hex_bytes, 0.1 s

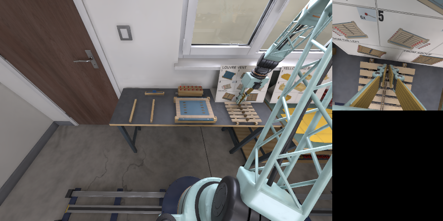R 605 653 649, 0 100 1, 100 0 -1, 10. Base. Head 0 50. Camera 707, 0 77 64, 100 0 0

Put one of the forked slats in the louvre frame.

7FF7E5741800800800FFF800800800800800
